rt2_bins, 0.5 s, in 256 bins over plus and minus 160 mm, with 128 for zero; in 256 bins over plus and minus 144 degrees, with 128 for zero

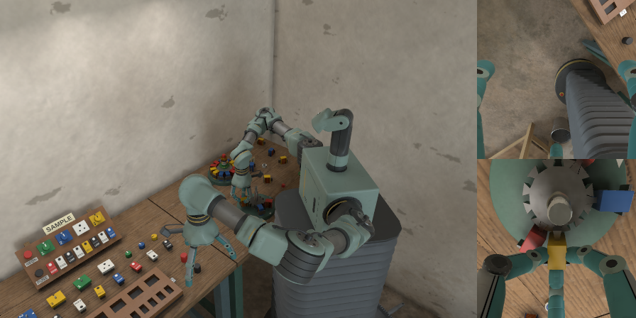R 302 -340 79, -1 0 -100, 34 94 -1, 18, tips 0 -18 147, 15 10 147, -13 7 146. L 490 262 380, 0 0 -100, 50 -86 0, 142, tips 0 82 147, 71 -41 147, -71 -41 147. Base. Camera 467 959 1159, -10 -83 -55, -99 13 -2

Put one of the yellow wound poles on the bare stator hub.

0 128 128 130 128 128 128 225 127 117 133 138 140 135 123 132 130 128 128 128 128 128 128 0 128 128 128 128 128 128 128 128 128 128 128 128
